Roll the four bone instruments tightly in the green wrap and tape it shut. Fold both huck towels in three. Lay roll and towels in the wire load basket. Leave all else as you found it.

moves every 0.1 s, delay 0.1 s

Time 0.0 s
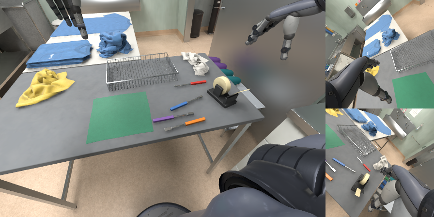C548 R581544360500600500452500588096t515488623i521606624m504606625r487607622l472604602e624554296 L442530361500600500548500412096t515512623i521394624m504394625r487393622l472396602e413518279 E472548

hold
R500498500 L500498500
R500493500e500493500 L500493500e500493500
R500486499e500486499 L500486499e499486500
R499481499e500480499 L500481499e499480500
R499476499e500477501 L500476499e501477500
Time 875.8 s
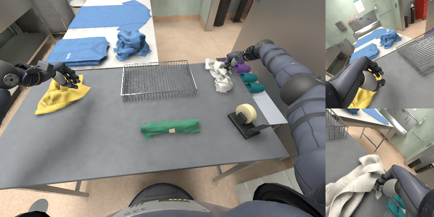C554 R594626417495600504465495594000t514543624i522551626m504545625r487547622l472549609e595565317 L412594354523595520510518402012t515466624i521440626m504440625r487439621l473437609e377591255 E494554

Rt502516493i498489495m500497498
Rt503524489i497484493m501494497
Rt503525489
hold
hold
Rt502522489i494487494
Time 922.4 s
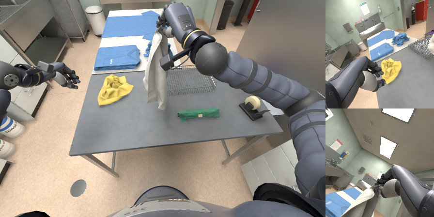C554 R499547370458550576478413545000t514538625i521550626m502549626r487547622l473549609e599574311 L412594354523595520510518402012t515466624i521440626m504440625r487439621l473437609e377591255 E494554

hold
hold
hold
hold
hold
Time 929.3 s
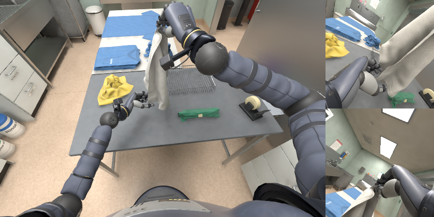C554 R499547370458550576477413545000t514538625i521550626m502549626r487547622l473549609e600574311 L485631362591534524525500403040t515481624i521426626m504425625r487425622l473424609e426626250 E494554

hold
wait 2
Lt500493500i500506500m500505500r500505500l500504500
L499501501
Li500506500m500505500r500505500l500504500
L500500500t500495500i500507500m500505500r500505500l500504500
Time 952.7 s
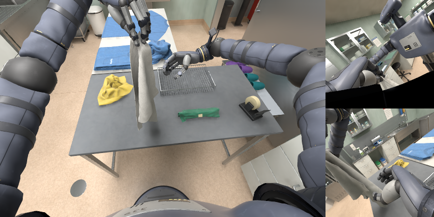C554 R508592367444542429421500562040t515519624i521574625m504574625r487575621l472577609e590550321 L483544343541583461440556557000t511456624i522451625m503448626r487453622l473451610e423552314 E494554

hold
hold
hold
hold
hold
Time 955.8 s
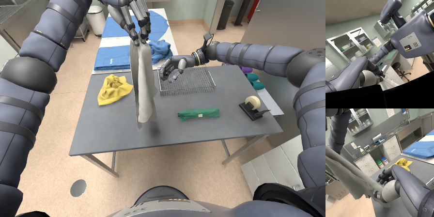C554 R503595362446543427420500560023t515527624i521565625m504566625r488566621l472568609e590551321 L483544343541583461440556557000t511456624i522451625m503448626r487453622l473451610e423552314 E494554

R493504492t500503499i500498499m500499499
R493503492500499500500t500508498i500496499m500498499
R493503492t499499500i500501500m500501500
R492504491500499500500t499497501m500501501
R493504491
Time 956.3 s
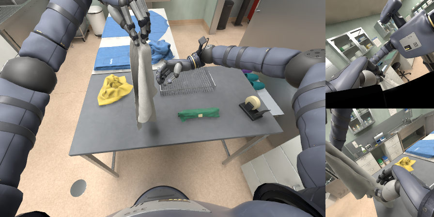C554 R499597358447542426419500558017t515532623i521563625m504564625r488566621l472568609e590551321 L483544343541583461440556557000t511456624i522451625m503448626r487453622l473451610e423552314 E494554

R493503491t500498501
R493503492
R493503492
R493503491
R494503492
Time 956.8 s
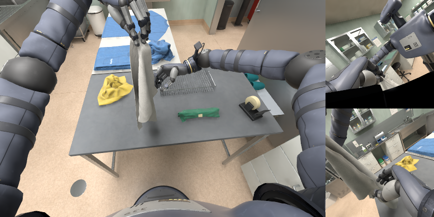C554 R495598353448542426419500558022t515528624i521565625m504565625r488566621l472568609e590552321 L483544343541583461440556557000t511456624i522451625m503448626r487453622l473451610e423552314 E494554

R494502493
R495502495
R497501496
R498501497
hold
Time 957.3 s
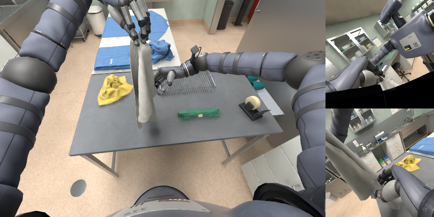C554 R493600350448542426419500558022t515528624i521565625m504565625r488566621l472568609e591552321 L483544343541583461440556557000t511456624i522451625m503448626r487453622l473451610e423552314 E494554

R500500500
hold
hold
hold
hold
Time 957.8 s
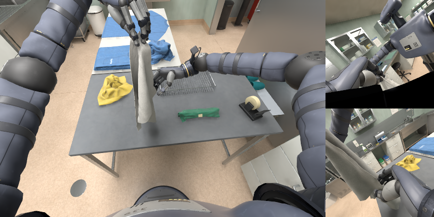C554 R493600350448542426419500558022t515528624i521565625m504565625r488566621l472568609e590552321 L483544343541583461440556557000t511456624i522451625m503448626r487453622l473451610e423552314 E494554

hold
hold
hold
hold
hold
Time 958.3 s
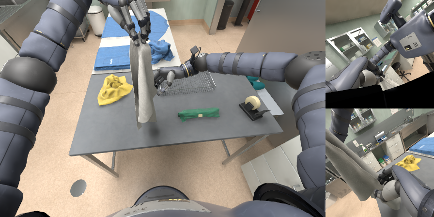C554 R493600350448542426419500558022t515528624i521565625m504565625r488566621l472568609e590552321 L483544343541583461440556557000t511456624i522451625m503448626r487453622l473451610e423552314 E494554

hold
hold
hold
hold
hold
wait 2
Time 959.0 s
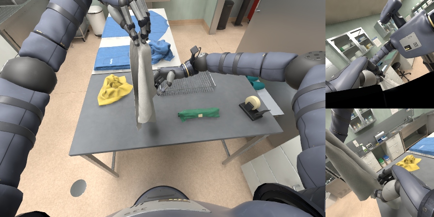C554 R493600350448542426419500558022t515528624i521565625m504565625r488566621l472568609e590552321 L483544343541583461440556557000t511456624i522451625m503448626r487453622l473451610e423552314 E494554

R499500498t500502500m500498500r500499500l500498500
Rt500505500i500497501m500495500r500496500l500495500
R499500498m500495500
Rt500505500i500496500m500495500r500496500l501495500
Rt500504500i500493500m500495500r500496500l501495500
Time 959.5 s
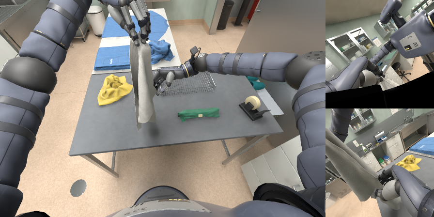C554 R492600349448542426419500558014t515532624i521563626m504561625r488563621l472564609e591552321 L483544343541583461440556557000t511456624i522451625m503448626r487453622l473451610e423552314 E494554

Rt500504500m500495500r500496500l500495500
Rt500504500i500494500m500494500r500496500l500495500
R500500500t500504500i500493500m500494500r500496500l500495500
Rt500504500i500493500m500494500r500496500l500495500
Rt500505500i500492499m500494500r500496500l500495500
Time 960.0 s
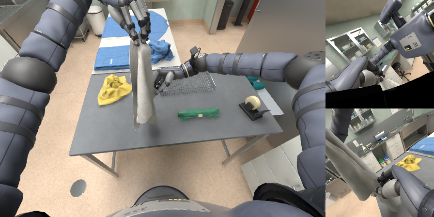C554 R492600349447542426419500558000t515538625i521554627m504552626r488557621l472556609e591552321 L483544343541583461440556557000t511456624i522451625m503448626r487453622l473451610e423552314 E494554

Rt500506500i500493498m500494499r500495500l500495500
Rt500506499i499496499m500497499r500493500l500495500
Rt501517494i499490496m501495497r500493500
Rt503529487i498484493m501492495
Rt504536482i497480490m501490494
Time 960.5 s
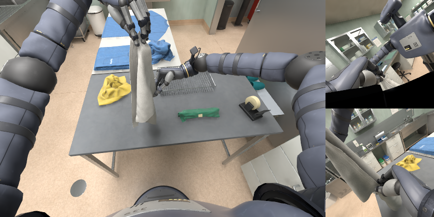C554 R492600349448542426419500558000t515537626i522550625m504549626r487548622l472549609e591552321 L483544343541583461440556557000t511456624i522451625m503448626r487453622l473451610e423552314 E494554

Ri498481491
Rm501491495
hold
Rt506533484
hold
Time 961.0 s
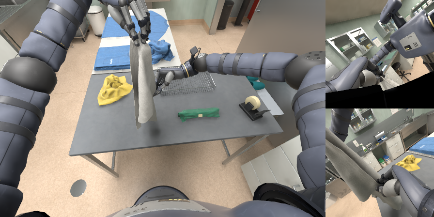C554 R492600349448542426419500558000t513541624i522550626m502548625r487547621l472549609e591552321 L483544343541583461440556557000t511456624i522451625m503448626r487453622l473451610e423552314 E494554

hold
hold
hold
hold
hold
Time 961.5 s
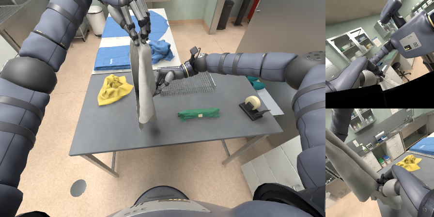C554 R492600349448542426419500558000t513541624i522551626m502548625r487547621l472549609e591552321 L483544343541583461440556557000t511456624i522451625m503448626r487453622l473451610e423552314 E494554

hold
hold
hold
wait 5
R502497503502502499500 L495498502500498500500
R503494505504504498500 L491497505500496500500
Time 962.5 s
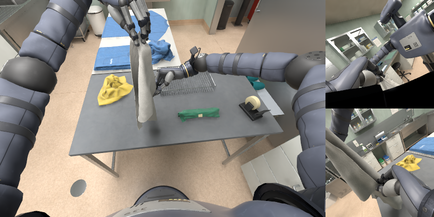C554 R492600349447543426419500558000t513541624i522551626m502548625r487547621l472549609e591552320 L483544343541583461440556557000t511456624i522451625m503448626r487453622l473451610e423552314 E494554

R504492507506506497500 L488497506500494499500
R504492508507507496500 L486497507500493499500
R504490509507507496500 L485497508500493499500
R504489509508508496500 L485497508499493498500
R505488510508509496500 L484497509499492498500
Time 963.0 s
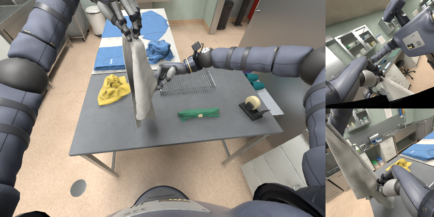C554 R495596354442554439426498567000t513541624i522551626m502548625r487547621l472549609e596544318 L477542347547582466435557549000t511456624i522451625m503448626r487453622l473451610e417552312 E494554

R505487510509509495500 L483497510500491499500
R505486510509509495500 L482498510500491499500
R504485510510509495500 L482498510500491498500
R504485511510510494500 L482499511500490498500
R504484512510511494500 L482499512500489498500
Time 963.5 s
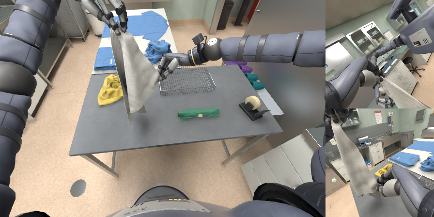C554 R497589361439568460438491578000t513541624i522551626m502548625r487547621l472549609e600532314 L468541353554580474429560537000t511456624i522451625m503448626r487453622l473451610e410552310 E494554

R503482512511511494500 L481500513500490498500
R502481512511510494500e489458492 L481501513499490498500
R502481511511511494500 L482501512499489498500
R502481512511511493500 L482502512500489498500
R500480511511511493500 L483502513500489498500
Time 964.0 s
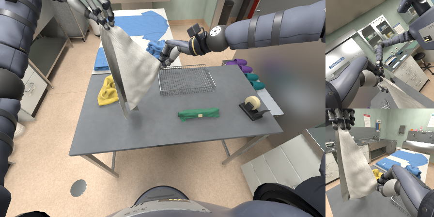C554 R499580369442580487454480587000t513542624i522551626m502548625r487547621l472549609e594511309 L458542360561578485426563522000t511456624i522451625m503448626r487453622l473451610e404554306 E494554

R500479511511511494500 L484502514500489498500
R500479511511511494500e477468488 L485503513500489498500
R499479512511511494500e480476490 L486503513500489498500
R498480511511511493500e481480492 L487503513500490498500
R498480511511511494500e481482492 L487504513499490498500
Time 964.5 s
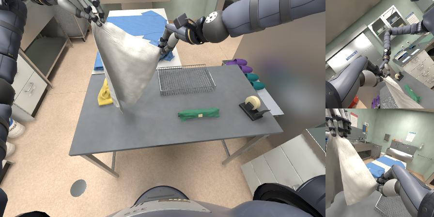C554 R499569376452586516469466589000t513542624i522551626m502548625r487547621l472549609e582495304 L450543368566575498425566506000t511455624i522451625m503448626r487453622l473451610e399555303 E494554

R497481510510510494500e481484493 L488504513499490499500e491502494
R496481510510510494500e481487494 L489504512500490499500e491502494
R496481509510510495500e483490496 L490503511500491498500e492503494
R496482509509509495500e484493498 L492504511500491498500
R495483509508508495500e486495500 L493504511500491499500
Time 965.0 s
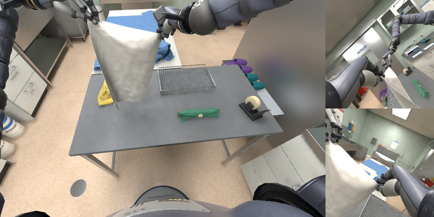C554 R498558383467585540481452586000t513542624i522551626m502548625r487547621l472549609e573488301 L444545375568573509427568493000t512455624i522451625m503448626r487453622l473451610e396557301 E494554

R495484508508508496500e488498502 L493504510500492499500
R495486507508508496500e490501504 L494504510500493498500
R495487507507507496500e491503505 L495503509500493498500
R495488506506506497500e492503504 L496503508500494499500
R496490505506505498500e492502503 L497502506500495500500
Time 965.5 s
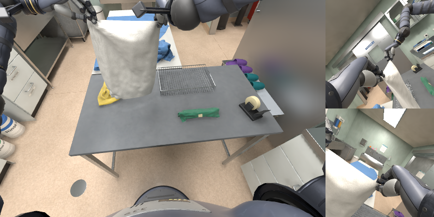C554 R496550388480581555489442581000t513542624i522551626m502548625r487547621l472549609e567488302 L440547381568571518431570482000t512455624i522451625m503448626r487453622l473451610e394559299 E494554

R498494503504503498500e494500502 L498501503500497500500
hold
hold
hold
hold
